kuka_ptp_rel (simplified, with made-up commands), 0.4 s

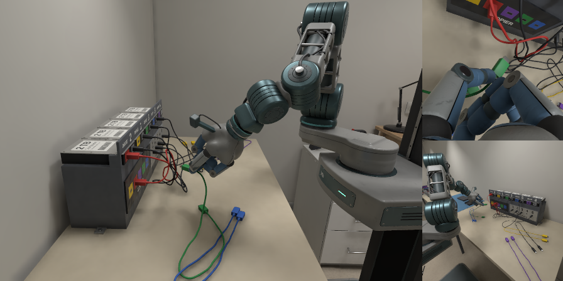R joints 57 -112 31 106 50 30 150, 554 34 139, 55 -37 -75, -58 -81 -3, 0, tips 0 -7 156, -23 0 95, 0 11 155, 16 0 125. Torso joints 583. Base. Camera 574 665 434, -9 -94 -33, -100 8 3

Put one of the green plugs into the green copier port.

PTP_REL {A1 10.96, A2 -0.16, A3 -9.40, A4 11.96, A5 -13.02, A6 -16.01, A7 -13.35}
